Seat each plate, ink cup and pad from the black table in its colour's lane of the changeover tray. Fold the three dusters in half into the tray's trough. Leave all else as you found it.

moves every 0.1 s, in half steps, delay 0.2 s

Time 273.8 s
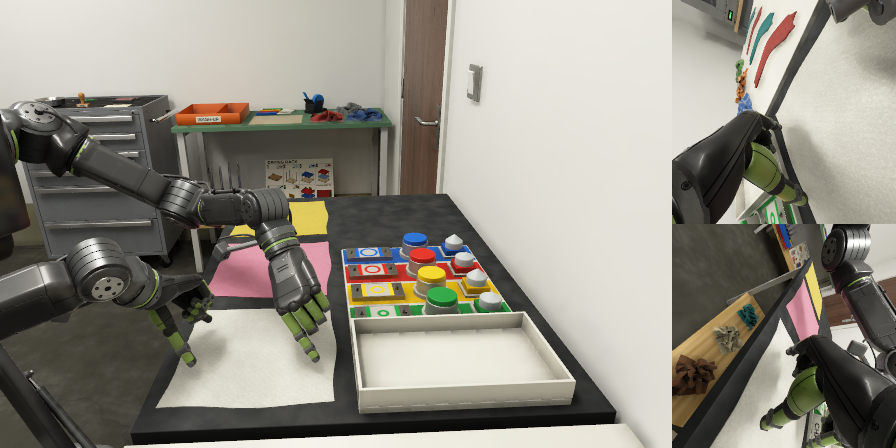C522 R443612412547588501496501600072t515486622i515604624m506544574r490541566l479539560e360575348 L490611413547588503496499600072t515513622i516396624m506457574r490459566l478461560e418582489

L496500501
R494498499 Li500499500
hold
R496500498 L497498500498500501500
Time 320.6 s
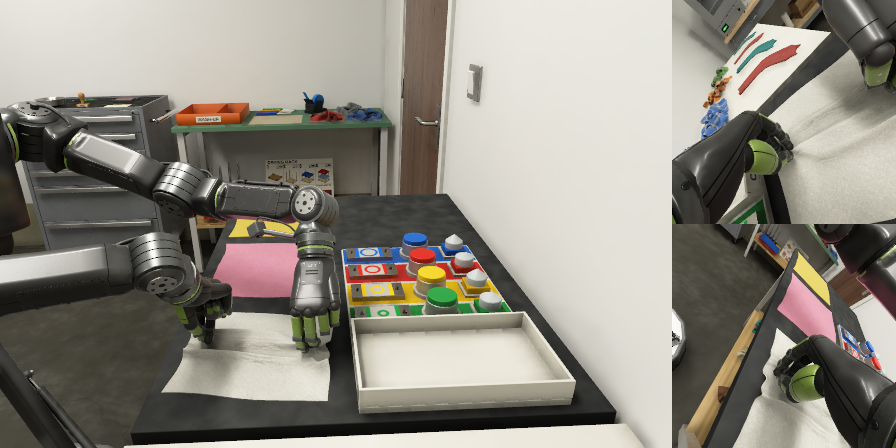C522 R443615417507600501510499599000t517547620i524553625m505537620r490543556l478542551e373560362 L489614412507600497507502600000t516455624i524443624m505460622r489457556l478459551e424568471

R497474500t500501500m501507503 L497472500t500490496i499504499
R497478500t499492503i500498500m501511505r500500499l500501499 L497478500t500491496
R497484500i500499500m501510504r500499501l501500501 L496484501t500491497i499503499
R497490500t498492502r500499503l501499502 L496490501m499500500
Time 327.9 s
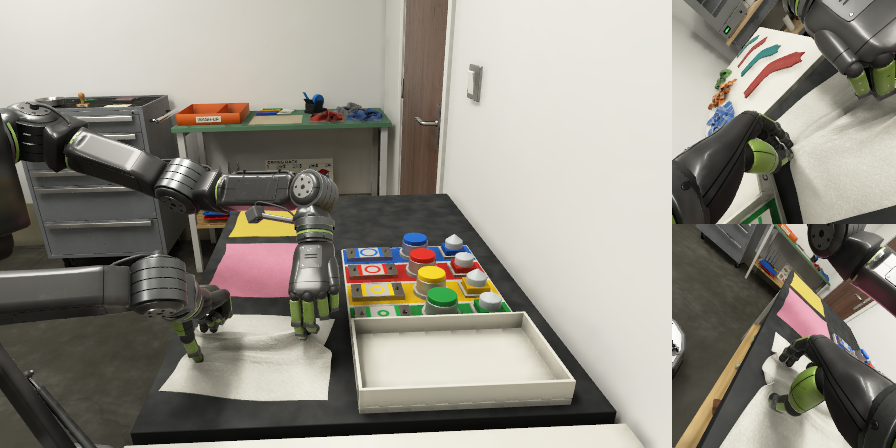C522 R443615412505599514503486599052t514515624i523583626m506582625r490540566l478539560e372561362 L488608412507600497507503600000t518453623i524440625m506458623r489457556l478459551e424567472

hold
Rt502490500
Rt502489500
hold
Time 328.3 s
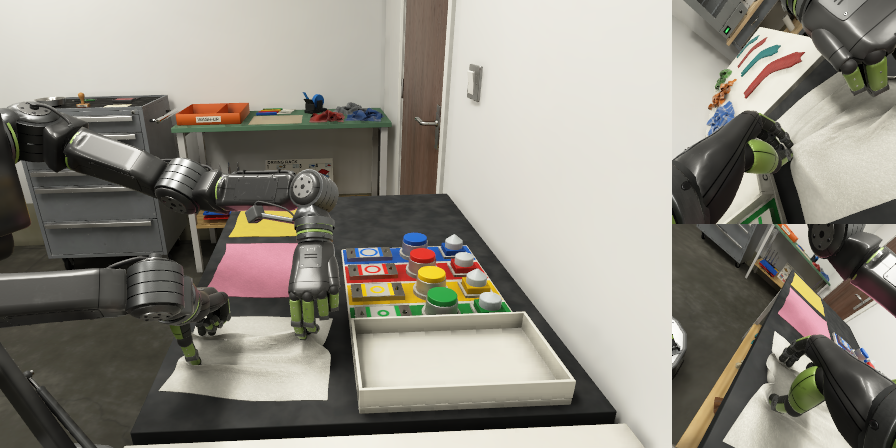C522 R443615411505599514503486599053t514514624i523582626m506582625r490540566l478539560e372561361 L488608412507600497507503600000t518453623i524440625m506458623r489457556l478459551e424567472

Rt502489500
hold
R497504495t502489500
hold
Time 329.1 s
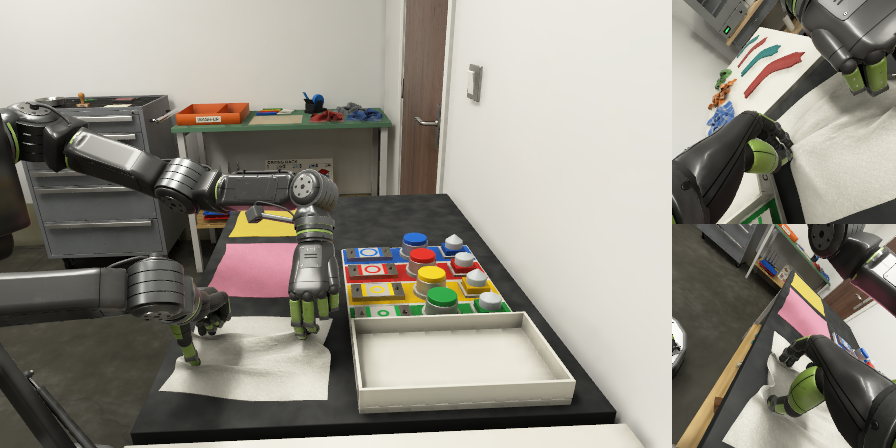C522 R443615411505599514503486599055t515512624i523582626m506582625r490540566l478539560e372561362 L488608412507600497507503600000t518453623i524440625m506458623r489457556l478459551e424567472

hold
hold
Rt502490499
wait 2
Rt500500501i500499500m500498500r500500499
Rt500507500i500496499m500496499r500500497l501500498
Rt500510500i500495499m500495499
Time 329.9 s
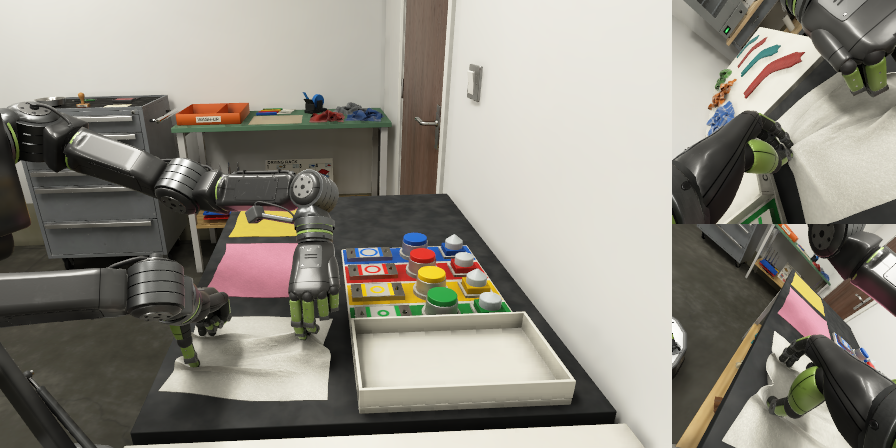C522 R443615411505599514503486599056t515510624i523582626m506581625r490540566l478539560e372561362 L488608412507600497507503600000t518453623i524440625m506458623r489457556l478459551e424567472

Rt500509499m500495499r500500497l501501497
Ri500497500r500500497l501500497
Rt500504500m500498500r500500497
Rr500500497l500500498
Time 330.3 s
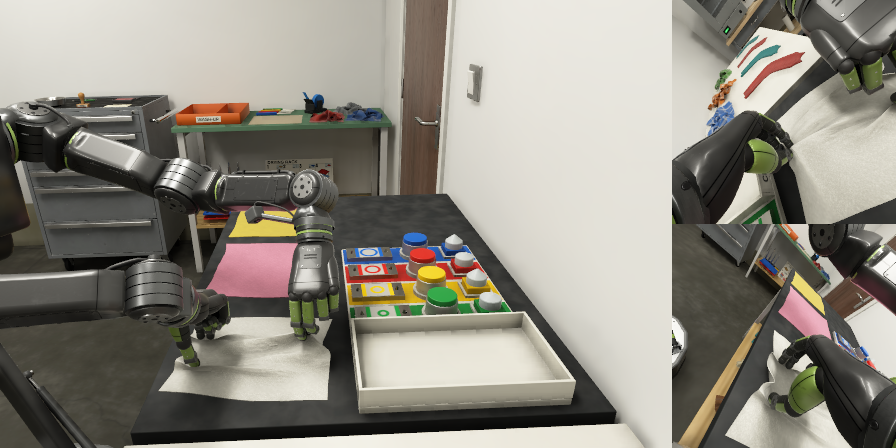C522 R443615409505599513503487599045t515516624i523577625m506576624r490540563l479540557e372561361 L488608411507600497507502600000t518453623i524440625m506458623r489457556l478459551e425567472

Rt500502501r499501499
Rt500502500
Rt500502500r500501501l500500501
Rm500500501r500500502l500500502
Rt500502500r500500503
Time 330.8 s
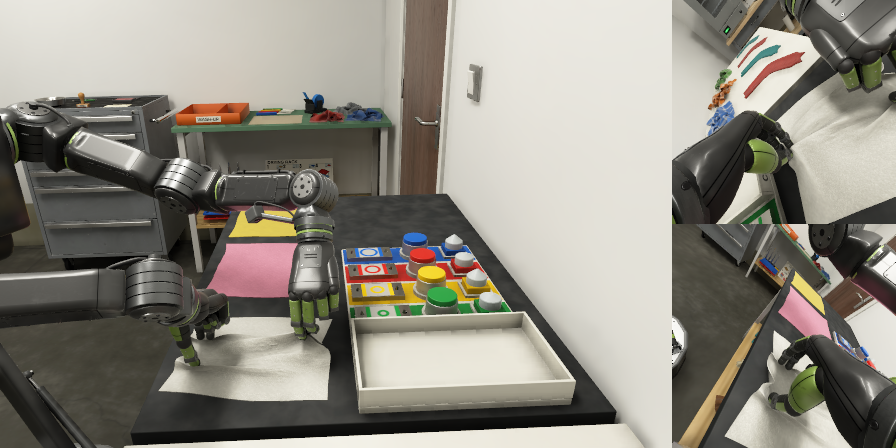C522 R443615410504599513503487599045t515515624i523576625m506575625r490541562l479540556e372561361 L488608412507600497507503600000t518453623i524440625m506458623r489457556l478459551e425567472

Rl500500502
hold
Rt500501500r500500501
Rr500500501l501500501
hold
Rr500500501
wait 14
R496504505496500501500
R497508507487500502500
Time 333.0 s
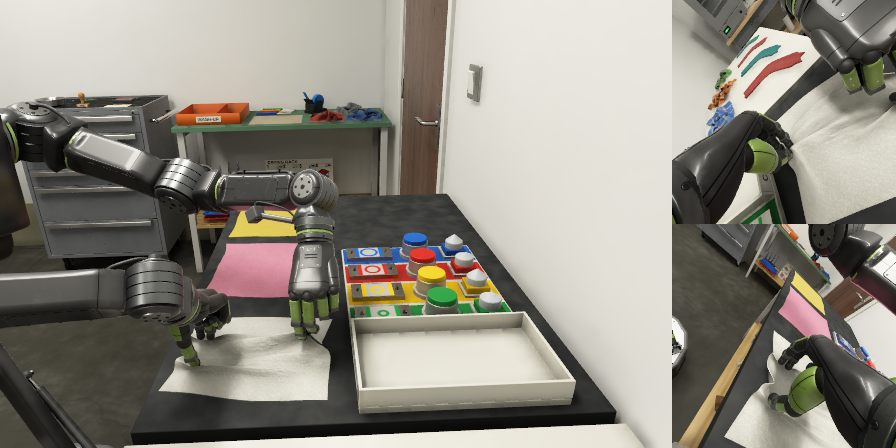C522 R443615410504599513503487599045t515515624i523576625m506575625r490541565l479540558e372561361 L488608412507600497507503600000t518453623i524440625m506458623r489457556l478459551e425567472

R496508508484500502500
R496506508486500500500
R496504505490500500500
hold
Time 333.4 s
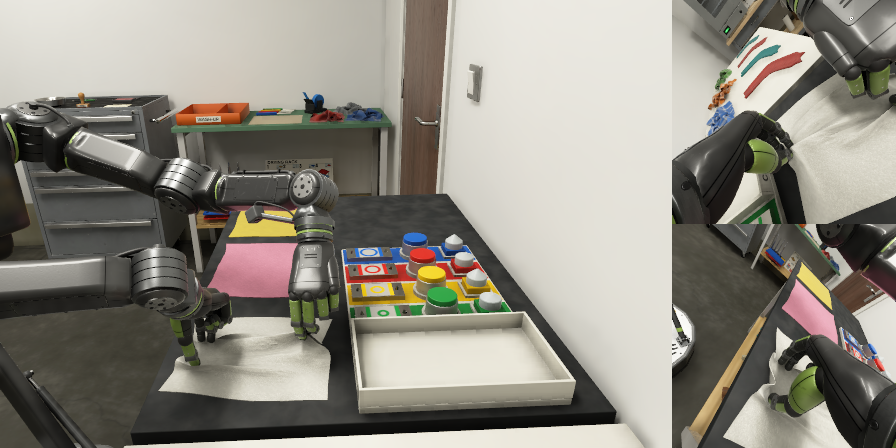C522 R443616410504600502504498600045t515515624i523576625m506574625r490541565l479540558e373559363 L488608412507600497507503600000t518453623i524440625m506458623r489457556l478459551e425567472

R496504501
Rt500501500
R496506501i500501501
hold
hold
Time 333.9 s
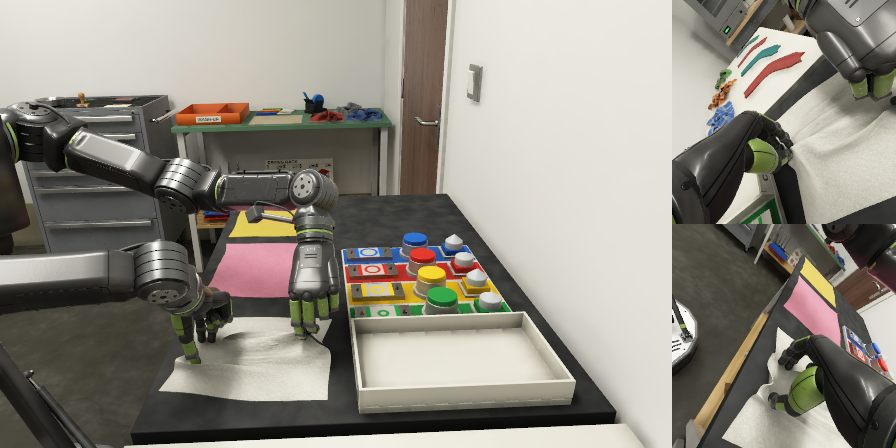C522 R443616411504600501504499600044t515516624i523574625m506574625r490541565l479540558e374558363 L488607412507600497507503600000t518453623i524440625m506458623r489457556l478459551e425567472

hold
hold
hold
Rt500502500
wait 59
R496506501500500500500
R497506500503500500500
hold
R496508501
hold
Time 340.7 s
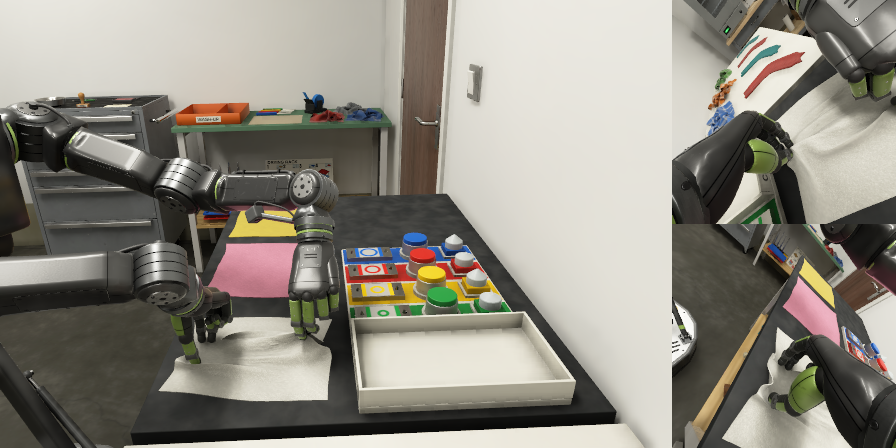C522 R443616411504600502504497600043t515516624i523575625m506575625r490541565l479540558e374559364 L488607412507600497507503600000t518453623i524440625m506458623r489457556l478459551e425567472

hold
R496506501t500505500i500499500m500498500
Rt501510499i500496499m500496499r500500498l500500498
Rt501512499m500495499r500500497
Ri500495500m500496499l500500497
Rt500511499i500496500r500500497
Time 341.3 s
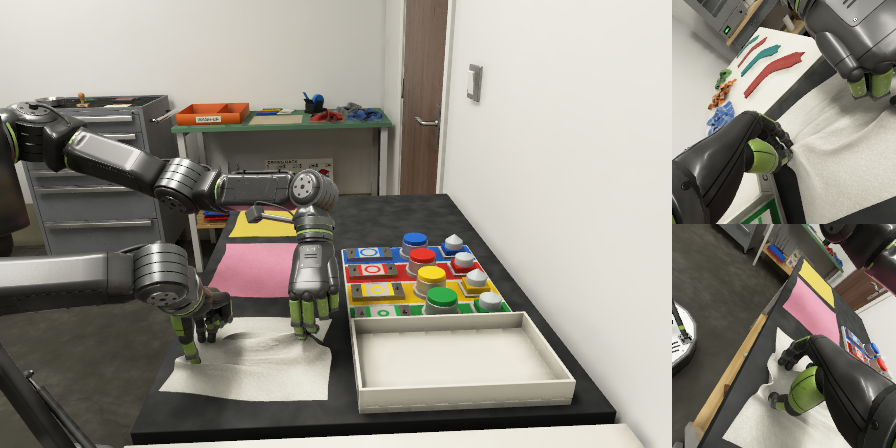C522 R443616411504600502504498600042t515517624i523574625m506573625r490541564l479540558e374559364 L488608412507600497507503600000t518453623i524440625m506458623r489457556l478459551e425567472

Rt500511499i500496500m500498500r500500497l501501498
Rt500509498i500495499m500497499l501501498
Rt501508499m500496500r500501497l500501498
Rt501508499i500495500l500500498
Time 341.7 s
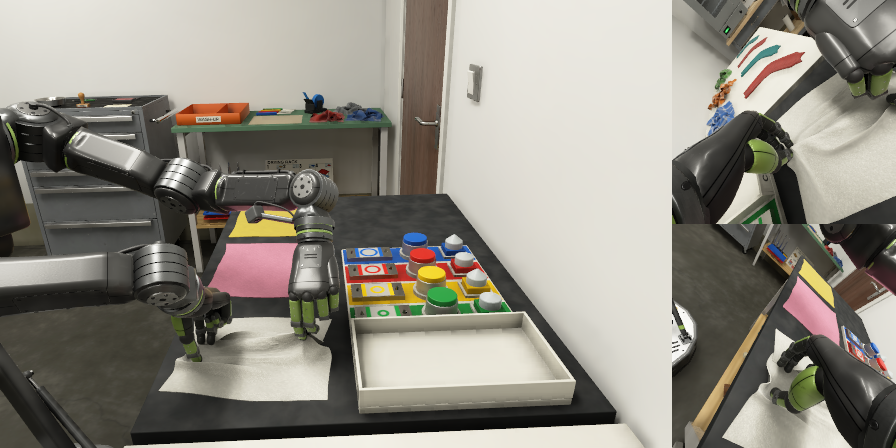C522 R443616411504600502504498600031t515524624i524571625m506569624r490540560l479540555e373559363 L488607412507600497507503600000t518453623i524440625m506458623r489457556l478459551e425567472

Rm500498500r500501497l500500498
Rt500504499i500495500m500497500l500501498
Rt500504499i500495499r500501498
Ri500494499m500497500
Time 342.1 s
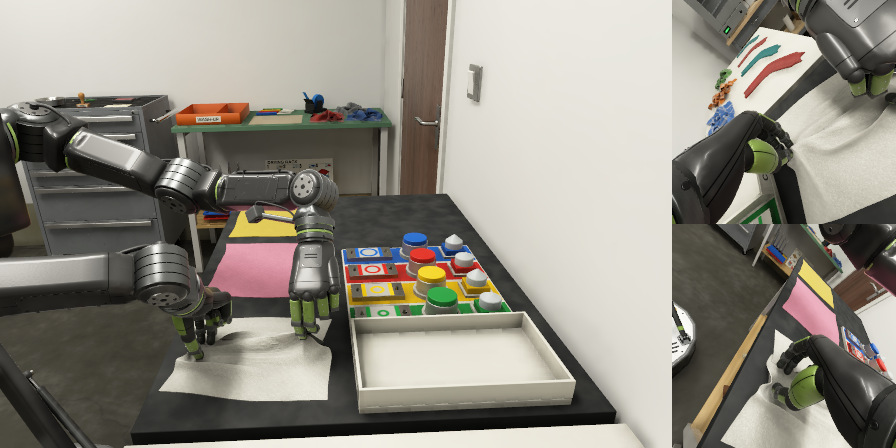C522 R443616411504600503504497600020t516532623i524568625m506565624r490541557l479541552e373559364 L488608412507600497507503600000t518453623i524440625m506458623r489457556l478459551e425567472

R495506496t500503500m500498500r499502499
Rt500502500m500498500
Rt499498502i500502500m500497501r500498510l501497509
Rt499498502
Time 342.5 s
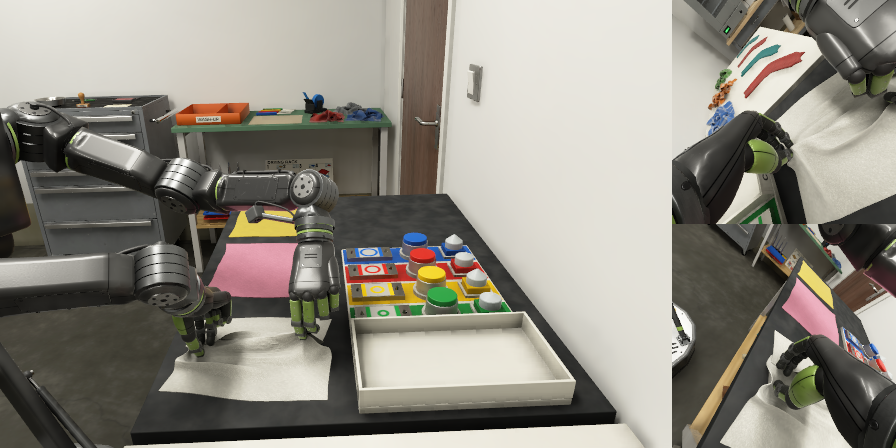C522 R443616412504600503504497600014t516535622i524567625m506562624r490543556l478542551e373559364 L488608412507600497507503600000t518453623i524440625m506458623r489457556l478459551e425567472

Rt499499502m500497501
Rt500501501i500502501m500496501l500500502
Rt500502501m500495500
Rt500502501m500495500
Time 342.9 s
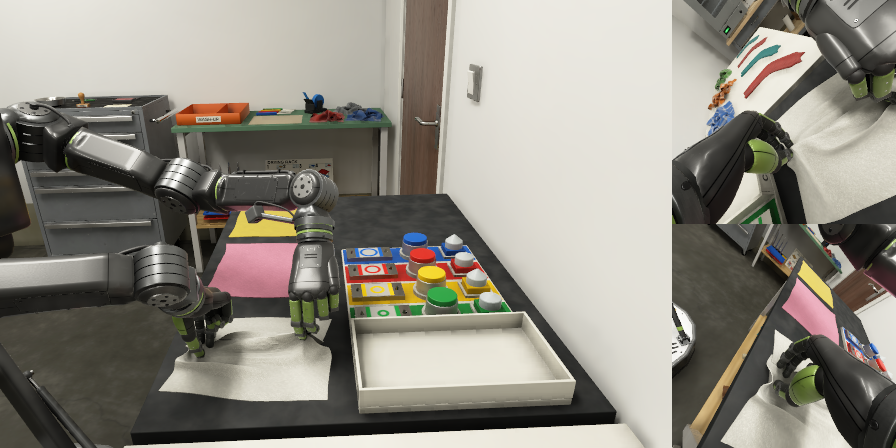C522 R443616411504600503504497600013t515536624i524569625m506559625r490540565l479539560e373559364 L488608412507600497507503600000t518453623i524440625m506458623r489457556l478459551e425567472

R494508499t500503500i500501500m500494499
Rt500504500m500494499
Rt500505500m500493499
Rt500501500m500495499
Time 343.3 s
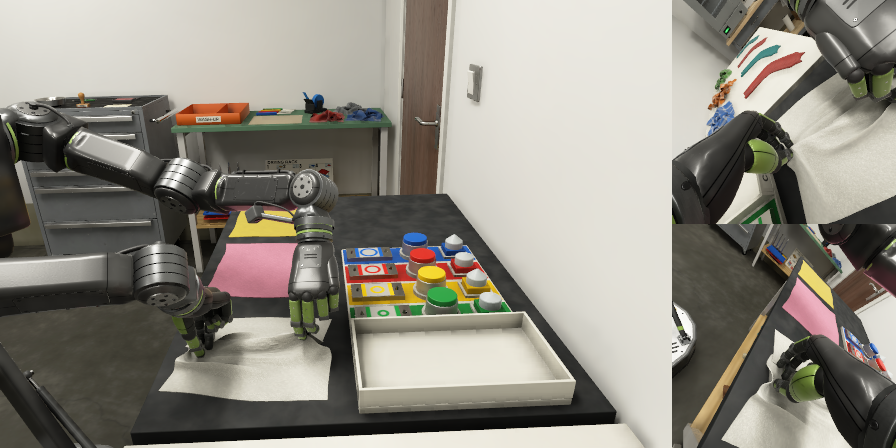C522 R443616411504600503504497600009t515538625i523569625m507555626r490540566l479539560e373559363 L488607412507600497507503600000t518453623i524440625m506458623r489457556l478459551e425567472

Rt500506498i500497500m499494498
Rt501511496i500494499m499492496r500500497l500500498
Rt501513496i500494499l501500497
Rr500500497
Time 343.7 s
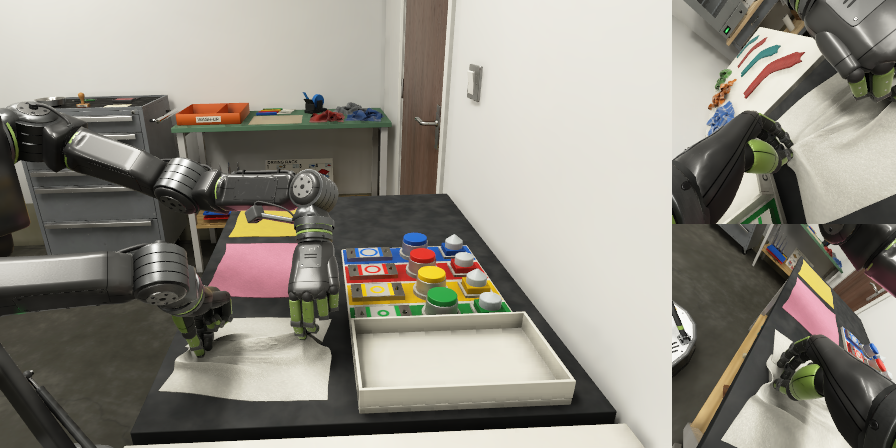C522 R443616411504600502504497600008t515538625i523569625m507553627r490540566l479539560e373559364 L488608412507600497507503600000t518453623i524440625m506458623r489457556l478459551e425567472

Rr500500497l501501497
Rr500500497
Ri499496499l500500498
Rm499496498r500500497l500500498
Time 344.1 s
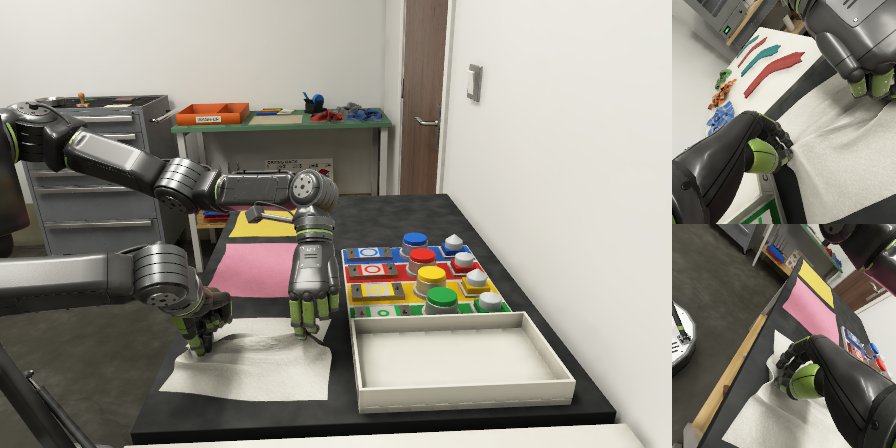C522 R443616411504600503504497600001t516542624i524567625m506549625r490540562l479539556e373559364 L488607412507600497507503600000t518453623i524440625m506458623r489457556l478459551e425567472

Rl500500498
Rr500501497l500501498
R496506501l500501498
R496504501
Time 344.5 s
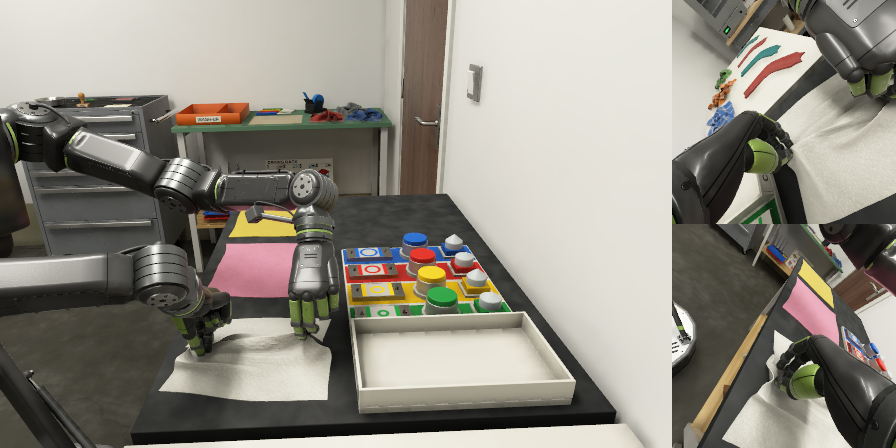C522 R443616411504600503504497600001t515542624i523567625m506549625r490540559l479540553e373559363 L488607412507600497507503600000t518453623i524440625m506458623r489457556l478459551e425567472

R496502501r499501499l500501499
Rl500501499
R496500501r499501499
Rr500501499
Rt500508497
hold
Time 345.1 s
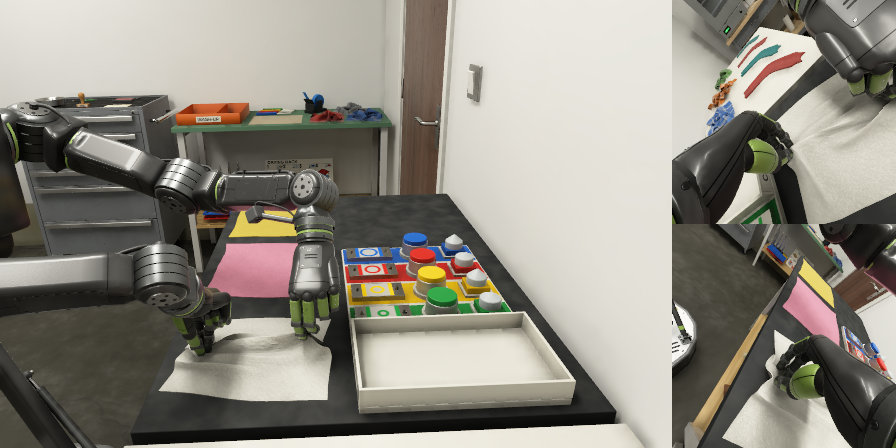C522 R443616411504600502504498600000t516543624i523565624m506549625r490543556l478542551e373559363 L488608412507600497507503600000t518453623i524440625m506458623r489457556l478459551e425567472

Rr500501500
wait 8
R496496501
R496492501
R494488502
R496484501
R496482501
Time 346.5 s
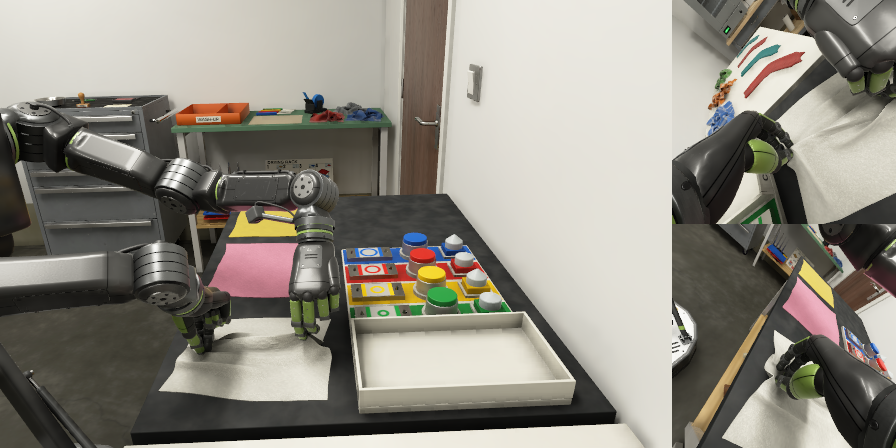C522 R443615411504600502504498600000t516544623i523563624m506549625r490543556l478542551e373558363 L489608412507600497507503600000t518453623i524440625m506458623r489457556l478459551e425567472

R496482501t499500501i501500501m501497500r500497510l501498509
R496488498t499501501
R496494498t499499501i501499501m500501500
Ri500497501
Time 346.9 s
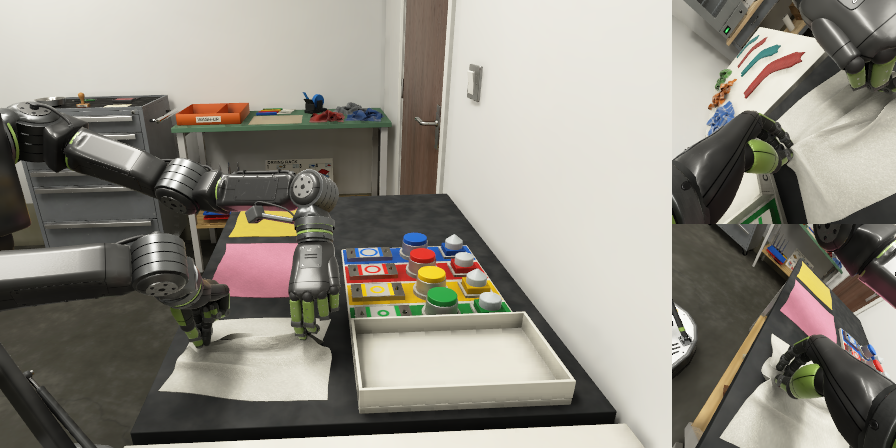C522 R443612411503600502504498600000t516543625i524564625m507549626r490540563l479539558e373557362 L488608412507600497507503600000t518453623i524440625m506458623r489457556l478459551e424567472

Ri500496500
Ri500495500
Ri500494500
hold
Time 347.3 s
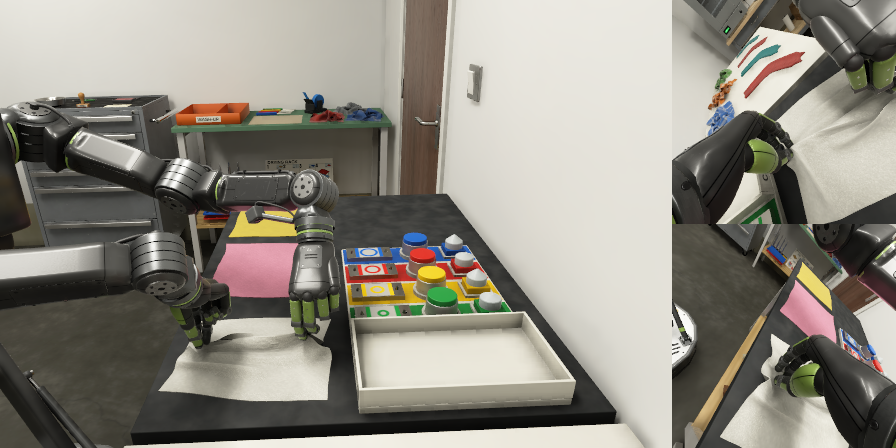C522 R443612411503600502504498600000t516543625i524560625m506551626r490540566l479539560e373557362 L488608412507600497507503600000t518453623i524440625m506458623r489457556l478459551e424567472

Ri500495500
Ri500494500
Rt499503499i499498499m500498499l500500499
Rt499505498i499498499r500500498l500500498
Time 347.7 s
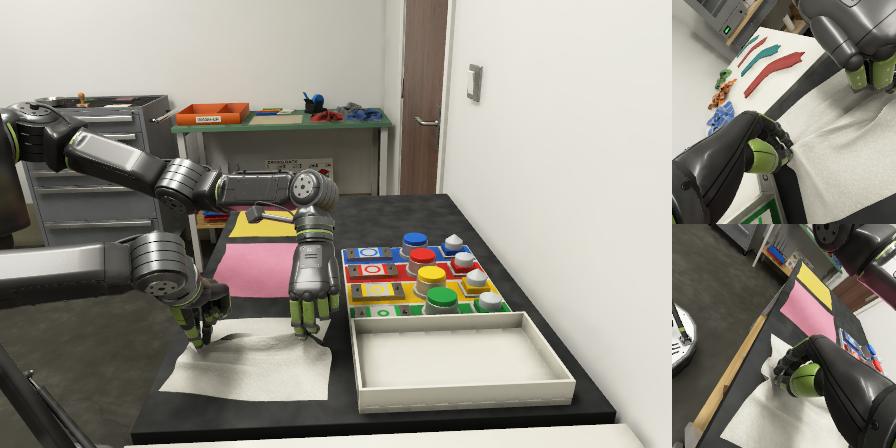C522 R443612411504600502504498600000t516543625i524554626m506551626r490540566l479539560e373557362 L488608412507600497507503600000t518453623i524440625m506458623r489457556l478459551e424567472

Rr500500497l500500497
Rm500498499r500500497
Rr500500497l500500498
Rr500501498l500500498
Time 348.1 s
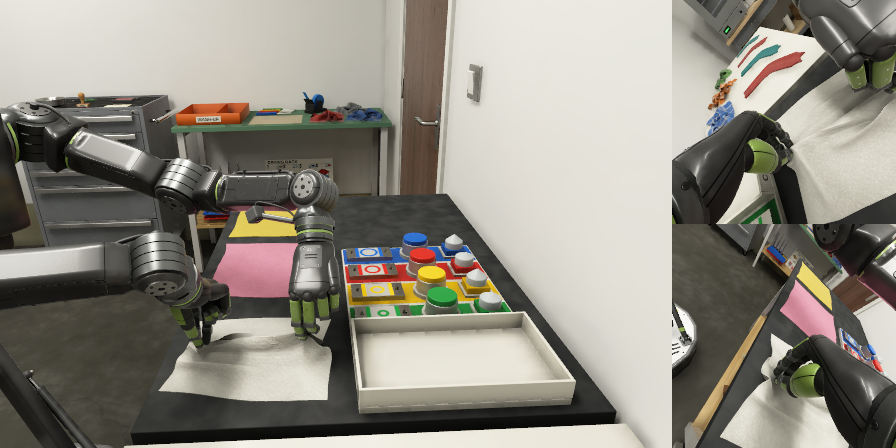C522 R443612411504600502504498600000t516544624i524554626m506550625r490540564l479540558e373557362 L488608412507600497507503600000t518453623i524440625m506458623r489457556l478459551e424567472

Rr500501498
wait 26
R493490497502500499500t499502500i500500499m500500499
R492482496504498499500t498485503i502515503m501516503r500500501l501500501
R491476494507498500500t499461503i504536503m501537504r500499503l500500502
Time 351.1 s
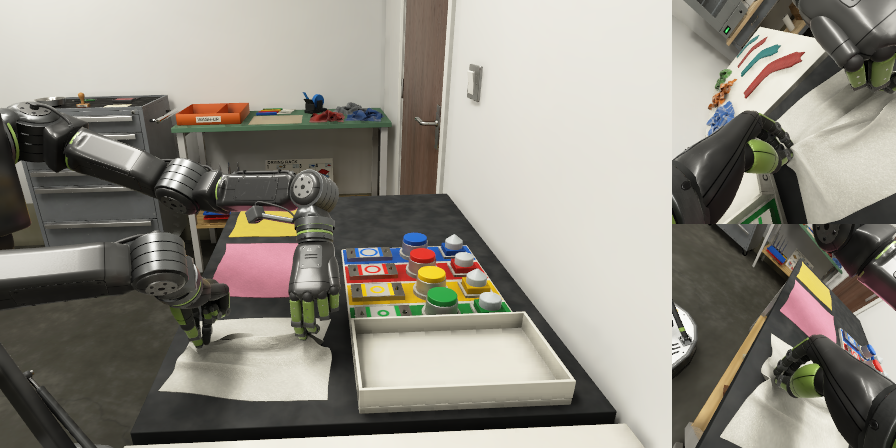C522 R443612411504600502504498600000t516544624i524554626m506550625r490541561l478540555e373557362 L488608412507600497507503600000t518453623i524440625m506458623r489457556l478459551e424567472

R489474495507498500500t499451500i501544500m501548501r500498503
R487480492507498500500t500457496i499535497m499536499r500499503l500500502
R487488489509498499500i497520495m499523496r500500502l500500502
R485496489512498499500
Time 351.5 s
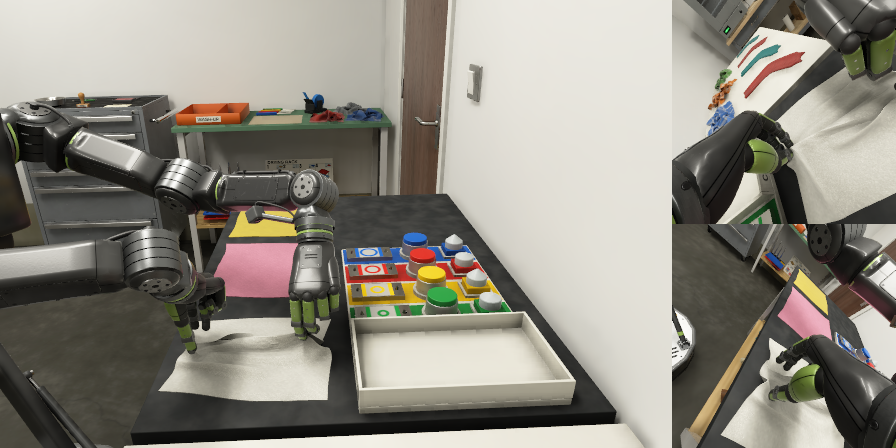C522 R442608410504600506502493600057t515512628i527586629m507583629r490540563l478539557e372556359 L488608412507600497507503600000t518453623i524440625m506458623r489457556l478459551e424567472

R485502489512498499500r500501501
R485506489513498501500m500502499l501500501
R486510490512498499500
R491514494507498500500
